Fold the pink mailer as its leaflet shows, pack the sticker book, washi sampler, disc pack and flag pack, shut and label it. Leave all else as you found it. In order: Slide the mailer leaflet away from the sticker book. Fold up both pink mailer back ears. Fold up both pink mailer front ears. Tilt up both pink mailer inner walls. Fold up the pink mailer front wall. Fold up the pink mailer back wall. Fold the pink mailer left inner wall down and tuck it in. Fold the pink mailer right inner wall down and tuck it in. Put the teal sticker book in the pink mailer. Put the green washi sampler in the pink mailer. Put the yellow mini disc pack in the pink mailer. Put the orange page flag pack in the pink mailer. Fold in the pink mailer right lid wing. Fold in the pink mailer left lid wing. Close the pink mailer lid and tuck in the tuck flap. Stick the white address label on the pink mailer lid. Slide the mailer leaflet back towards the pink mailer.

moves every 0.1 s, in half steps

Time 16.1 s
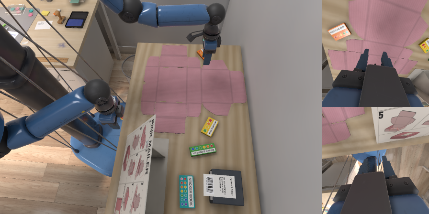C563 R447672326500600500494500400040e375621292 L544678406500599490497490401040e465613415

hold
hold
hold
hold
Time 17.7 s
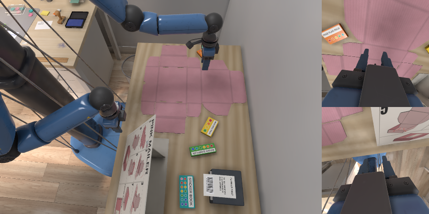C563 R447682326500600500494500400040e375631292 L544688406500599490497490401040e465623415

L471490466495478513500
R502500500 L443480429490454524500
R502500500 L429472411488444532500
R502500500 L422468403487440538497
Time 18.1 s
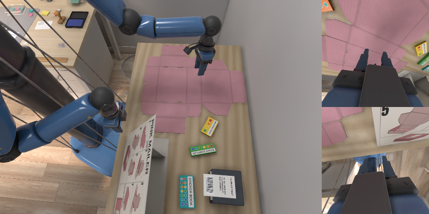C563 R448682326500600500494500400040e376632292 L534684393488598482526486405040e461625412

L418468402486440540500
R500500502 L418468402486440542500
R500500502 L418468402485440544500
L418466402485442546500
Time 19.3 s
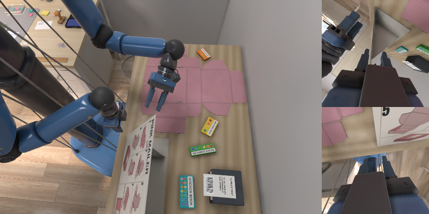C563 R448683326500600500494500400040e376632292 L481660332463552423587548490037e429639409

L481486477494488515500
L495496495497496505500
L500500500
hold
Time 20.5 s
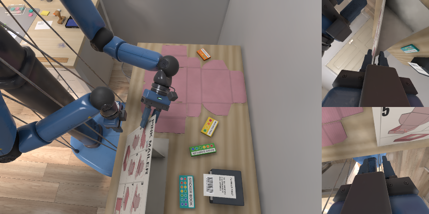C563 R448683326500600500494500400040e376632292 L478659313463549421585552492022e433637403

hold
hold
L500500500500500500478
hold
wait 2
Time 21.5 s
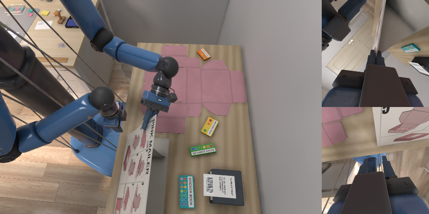C563 R448683326500600500494500400040e376632292 L478659313464549421586551492007e433637403

L497500462
L495500443
L494500431
L494500422
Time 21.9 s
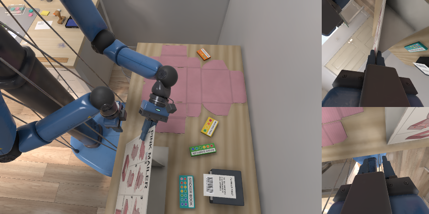C563 R448683326500600500494500400040e376632292 L477659301464549420586551492007e436635397

L493500418
L491500416
L493500416
L494500422
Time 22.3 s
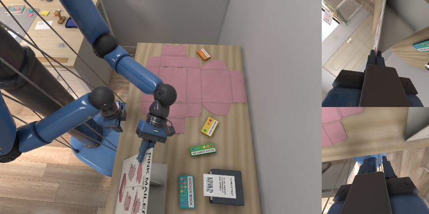C563 R448683326500600500494500400040e376632292 L476659282464549420586551492007e441630386

L492500430
L494500441
L496500456
L497500477
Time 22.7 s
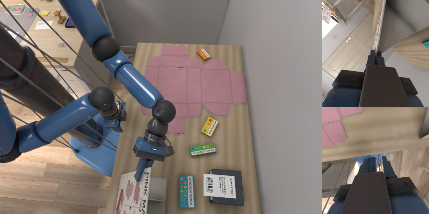C563 R448683326500600500494500400040e376632292 L474659269464549420586551492007e444624377

hold
L500500500
L500500500
L500500500501500502513
hold
L501500506503500503525
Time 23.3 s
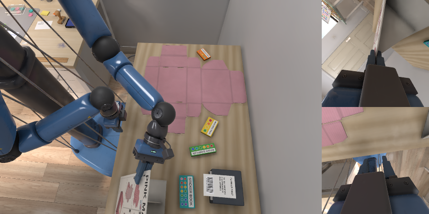C563 R448683326500600500494500400040e376632292 L474659268464549420586551493007e444624376

L503500538
L507502574502502500528
L515506586501508496500
L521512583503516488500
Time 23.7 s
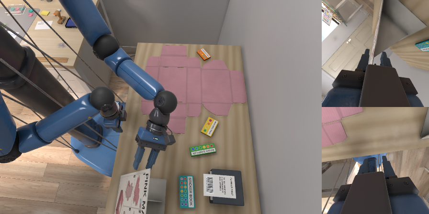C563 R448683326500600500494500400040e376632292 L476660281463550422586550491035e442629384

L532522592505524481500
L543532605506530475500
L547534612507534471500
R508500502 L547532614507536471500
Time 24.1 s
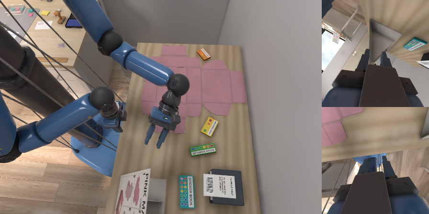C563 R448683326500600500494500400040e376632292 L485666303458560432590534475035e445630391

R540508512502500499500 L546532616507536471500
R579518523 L546532616507536471503
R604522531502500499500 L548532618505534470500
R614524531504502499500 L550532617505534470500
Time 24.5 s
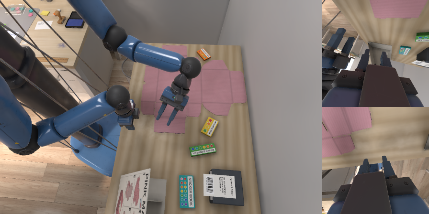C563 R463686331501600502494502400040e389637300 L494673329457572446587516453038e449630397

R618524532504502499500 L548534616507536471500
R618524532504500499500 L546532616507536473500
R616524532504500499500 L544530615507534473500
R616522532504500499500 L546530618507534473500
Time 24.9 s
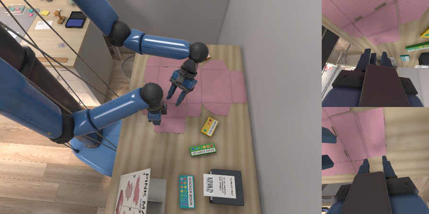C563 R489692338500600505493505400040e413641310 L505680355461583460573501432038e452630403

R618522532504500499500 L546530618507536473500
R618522532504500499500 L548530616505536472503
R614522531504500499500 L548530616505536472500
R604522529504500499500 L546530618507536473500
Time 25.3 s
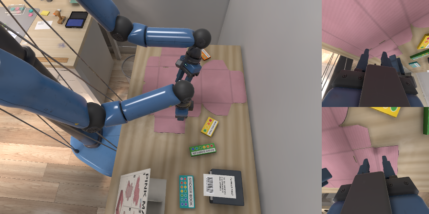C563 R518698346500600509493509401040e444634319 L516688384471592473549490413038e454630412

R579516523504500499500 L545530620507536473500
R552510514 L546528618507536473503
R525506506 L546528618507536473500
L544528617507538473500
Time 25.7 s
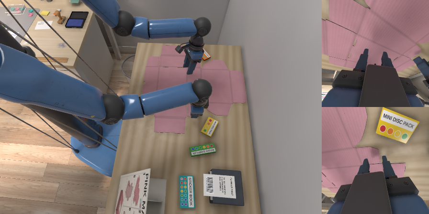C563 R528700348500599510493510401040e452631321 L525694407483597482525487404041e455629417

L542526615506538473500
L540524608506536475500
L533520586507528481500
R500500502 L523514559506520485500
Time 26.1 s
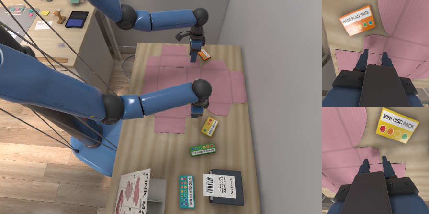C563 R528700348501599510493510401040e452631321 L533699429496599488498488401041e457628424

L513506530
L504500509501504496500
hold
hold
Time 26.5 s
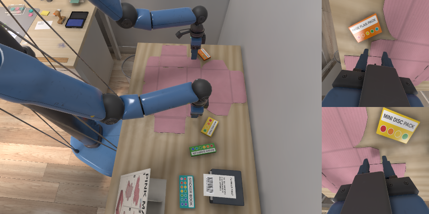C563 R528700349501599510493510401040e452631321 L534700433499599490493490401041e457628425

R498518501500502500500 L500518500
R495534503 L501534502
R498532501 L500534502
R500524500 L500524500500502500500
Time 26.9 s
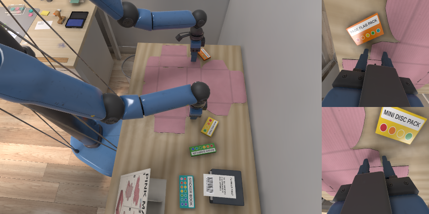C563 R528705349500599510492510401040e452631321 L534705433499599490493490401041e458627426

L500512500
R498502500
hold
hold
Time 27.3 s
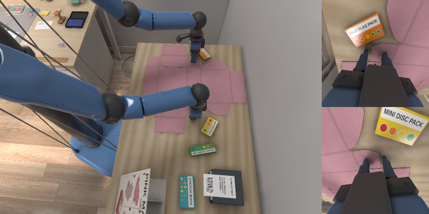C563 R528707349501599510492510401040e452631321 L534707433499599490492490401041e459626426

R500504500 L498504500
R500506500 L500506500
R500506500 L500508500
R500506500502500500500
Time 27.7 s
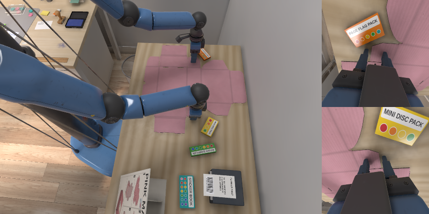C563 R528707349501599510492510401040e453630321 L534707434499600490492490401041e460626426

hold
hold
R501506513 L497506487
R501502523 L495502476
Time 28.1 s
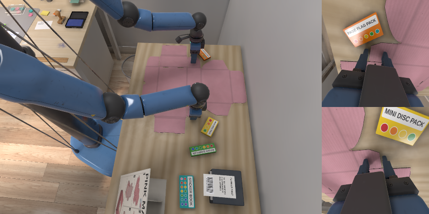C563 R528707350501600510492510401041e453630321 L534707432499600491492491401042e459626425

R501494521 L497494479498498501500
R502482511 L498482489498498501497
R503470513 L499470487
R500462516 L498466483
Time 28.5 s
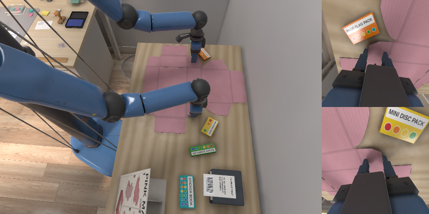C563 R528703351501600509492509401042e452630322 L534702431499600491493491401043e457628424

R501460523 L497464477
R502464527 L496466472
R504468536 L496470466
R505472540504500499500 L495476462494500501500
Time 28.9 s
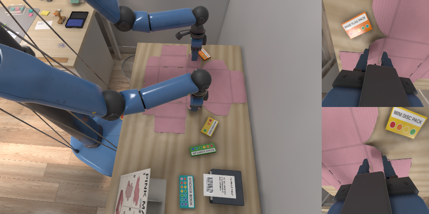C563 R528694356501600509492509401041e453630324 L534694426499600491493491401040e455629422

R505474547513500499500 L494478455485500501500
R504478550523500497500 L496482450477502503500
R505486555530500497500 L494490447470502503500
R505496555533500498500 L494498447466500504500
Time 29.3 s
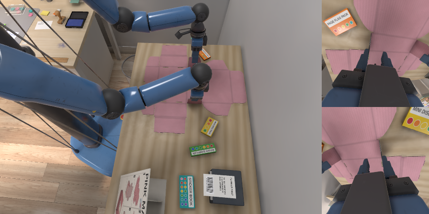C563 R529688368503596528492528404040e453630324 L533688414499596472492472404039e455629422

R506508553533500498500 L496508448468500505500
R504518550529500499500 L496518450470500503500
R505530547523500499500 L495530453475500502500
R504536542517500498500 L497538460483500502500
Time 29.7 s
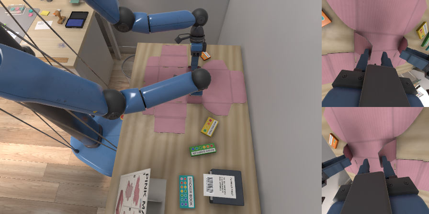C563 R530692377503590543493543410040e453630324 L532692405496590457493457410039e455629422

R504534534511500498500 L500536467490500500500
R500542525 L498540475
R499542514 L497542485500500500500
R499536504 L499536494
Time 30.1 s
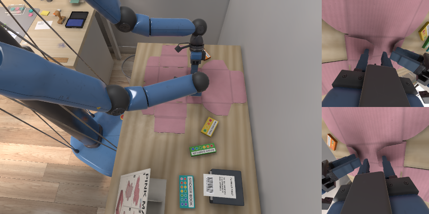C563 R530701382503589546493546411040e456628327 L531701400496589455493455411039e457628421

R500522500 L500522500
R502502499498500500500 L500502502
R500474490490500500500 L501474513510500500500
R499444477481500502500 L501446523518500500500
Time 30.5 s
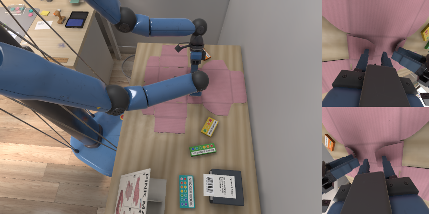C563 R530696379503592539493539408040e455628327 L532696403496592461493461408039e455629420

R498442473481500502500 L502442527519498498500
R495452468483500502500 L501452531517500498500
R495454460481500502500 L503454538519500498500
R496454456477500501500 L502454544523500499500
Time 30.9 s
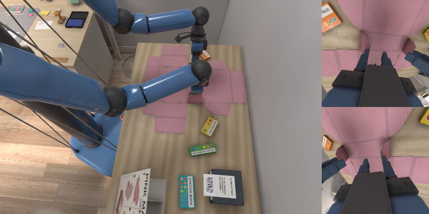C563 R529687372503596527492527404040e454629326 L532687410498596473493473404039e454630420

R486468462481500502500 L492468541518500500500
R470486472489500502500 L478486534510500500500
R442504476493500502500 L448504535506502499500
R418516474493498502500 L421516539504502499500
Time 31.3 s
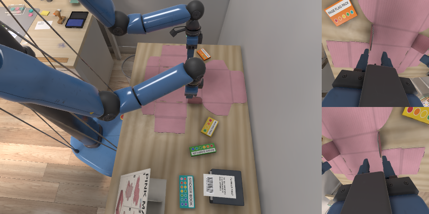C563 R520685366501598519492519402040e448632324 L524685418498598481492481402039e448633421

R398526471494500501500 L401526542504500499500
R388532471494500501500 L392532546506500499500
R382536470496500501500 L390536548506500501500
R386536469496500501500 L392536546506500501500
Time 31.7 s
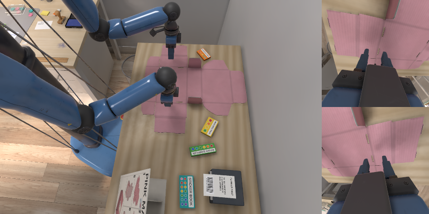C563 R495692359501599515492515401040e426640316 L501692428499599485492485401039e426639420

R390536470494500501500 L395536545506500499500
R397532473494500501500 L401532542506500499500
R421528479 L424526533
R448522486498500501500 L452520521504500501500
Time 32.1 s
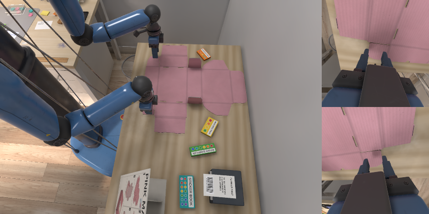C563 R475699353501599511492511401040e407641306 L481699437499599488492488401039e408641416

R475512492 L477512511504500501500
L495506503
hold
hold
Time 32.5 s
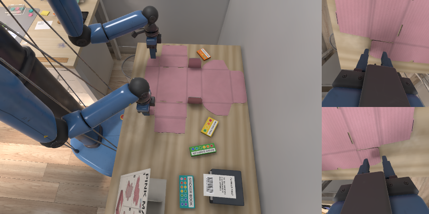C563 R473700353501599511492511401040e405640305 L480700437499599490492490401039e405641415

R500518502 L500516500
R498536501 L500534500
R498534500 L500534500
R500524502 L500526498
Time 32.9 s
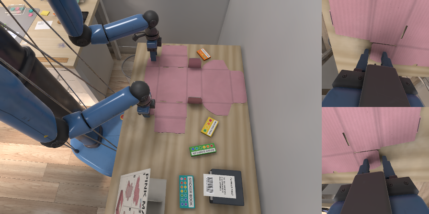C563 R473706353501599511492511401040e405641305 L480706437499599490492490401039e406641415

R501514513 L501514488
R501502521 L499502479
R502494519 L498494483
R503482513 L498482491
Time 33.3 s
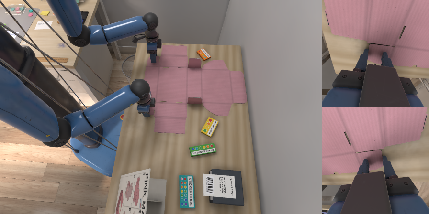C563 R473706355500600509492509401042e406641306 L480705435499600491492491401041e405641415

R505470515 L499472487
R504462519 L498466483
R505460524 L495464476
R505462530 L494466472
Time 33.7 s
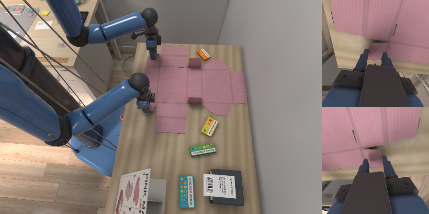C563 R473699357500600509492509401042e407641306 L480698433500600492492492401041e404641415

R506466536 L496470466
R504468542506500499500 L495474462494500501500
R505472548515500497500 L494478455485500503500
R506480551523500497500 L493482451477502503500
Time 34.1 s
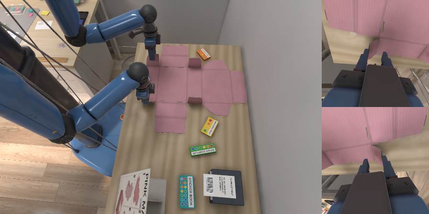C563 R474691365501599514492514401041e411641308 L479690425499599487492487401040e402640415

R506488553530498497500 L494488447468500503500
R507496555533500498500 L495496445466500504500
R507508555533500498500 L494508447466500506500
R506518551532500497500 L494518449468500505500
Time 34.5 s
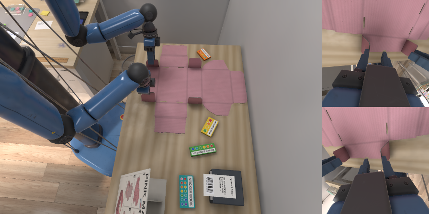C563 R475688377503593536492536407039e410641308 L478688414497594465492465407038e403641415

R506530545523500497500 L495530453475500502503
R506532543517500498500 L496534458481500502500
R504534534511500498500 L498534467
R501540523 L498542475
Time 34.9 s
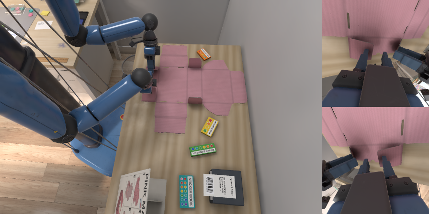C563 R476697385504589545493545411040e411641308 L478697406496589455493455411041e402641415

R499542514 L497542487
R501538506 L499536496
R500522500 L500522498
R500502498498500500500 L501502502
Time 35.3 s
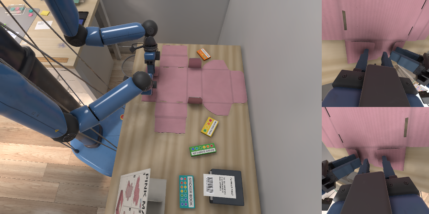C563 R476702386504589545493546411039e412641309 L477702404497589455493455411041e402640415

R499474487489500502500 L502472511508500500500
R498442475481500502500 L503442523519500498500
R499438471481500502500 L503440530521500499500
R495452468481500502500 L501452531519500498500
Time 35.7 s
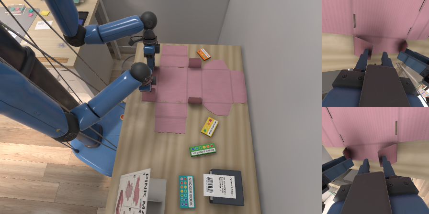C563 R475692381503594534492534406040e412641310 L478692410497594467493467406041e401640415

R496454458479500501500 L503454540519500498500
R498454450477500503500 L507456549521500499500
R509470447483500502500 L517472551516500500500
R521490445489500502507 L529492550510500500506
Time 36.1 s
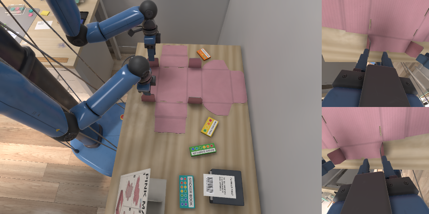C563 R476684370502598521492521403040e413641310 L480684420498598479492479403041e403641416

R537508431492500500500 L547508563508500500500
R549518415494500501516 L562518576508498500515
R555530406493502502500 L570528585506498499500
R558540403492502500507 L572538587508500500504
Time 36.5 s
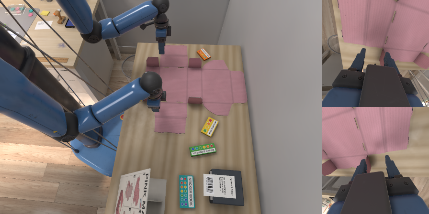C563 R487689351501599516491516402060e413641310 L494689437498599484493484402060e418641420

R560544403490500500500 L574544587511500498500
R557546409490500500500 L571546583509500498500
R542540428490500500500 L553540562509502498500
R528532453492498498500 L533532541
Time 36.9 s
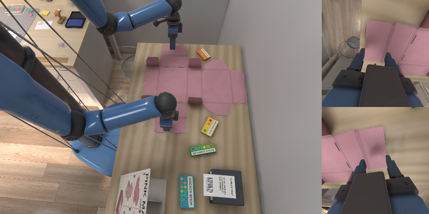C563 R498699333500600509492509401060e419641311 L508699454499600490492490401060e435637428

R514518477 L516518518504500499500
hold
hold
hold
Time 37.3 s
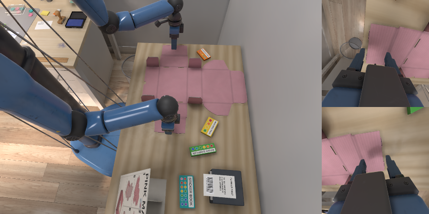C563 R499700332501600509492509401060e420641311 L508700454499600491492491401060e436637428

R502518500 L502518500
R504536501 L502536500
R502534500 L500536500
R501524502 L500526498
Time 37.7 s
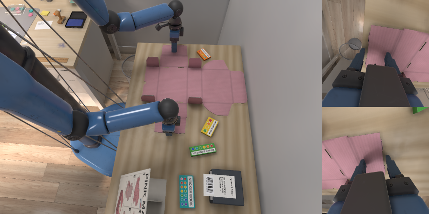C563 R499706332501600509492509401060e420640311 L509706455499600491493491401060e436636428

R501512513 L499512487500500498500
R501502521 L497502479
R500492516 L498492483
R500482510 L500480490
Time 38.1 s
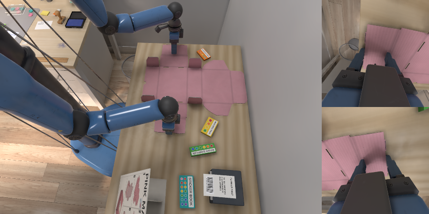C563 R499706334501600508492508401061e421640311 L509705452500600493493493401062e435637427

R501470513 L499472487
R502462517 L496466483
R503458523 L495462476
R502458527 L495464470
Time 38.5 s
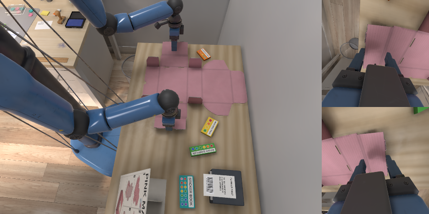C563 R500698337501600507492507401061e422640312 L509697450500600494493494400062e434637426

R502464535 L494468464
R504468542 L496470458
R504472550508500500500 L495476452491500502500
R505478557513500499500 L495482445487500503500
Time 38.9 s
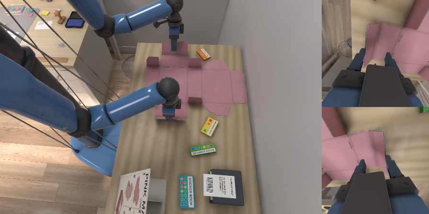C563 R500690345501600509492509401061e424640313 L508690442500600492493492401061e432638424

R504488561515498499500 L494490439485500503500
R504498561512498501500 L494500439485500501500
R505512559510500500500 L494512439489500502500
R503520554508500500500 L495520445491500502500
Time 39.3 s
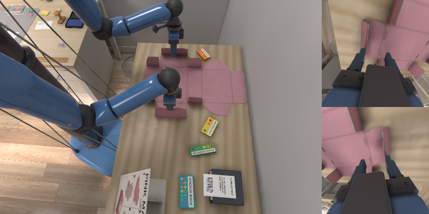C563 R501689358501599516492516402059e428639316 L507689429499599485493485401060e430639421

R502518533 L496518466
R501508506 L498508493
R498486473500500500500 L501488523500500500500
R496468448496500501500 L504470544504500501500
